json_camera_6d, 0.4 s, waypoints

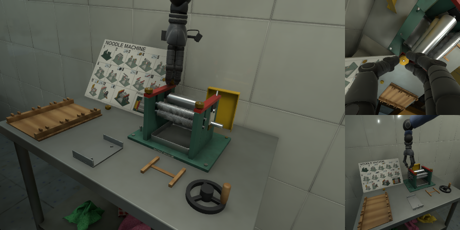R 0 -134 757, -9 91 41, 3 42 -91, 13, tips 0 -18 177, 15 17 178, -15 17 178. Camera 1193, 8 -91 -42
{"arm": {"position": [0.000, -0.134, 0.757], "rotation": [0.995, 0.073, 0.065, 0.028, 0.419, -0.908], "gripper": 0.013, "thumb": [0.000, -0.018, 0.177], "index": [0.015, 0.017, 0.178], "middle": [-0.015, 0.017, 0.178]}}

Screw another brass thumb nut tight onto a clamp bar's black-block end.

{"arm": {"position": [0.002, -0.133, 0.755], "rotation": [0.723, 0.348, -0.596, -0.684, 0.246, -0.687], "gripper": 0.000, "thumb": [0.000, -0.007, 0.172], "index": [0.015, 0.011, 0.175], "middle": [-0.015, 0.011, 0.175]}}
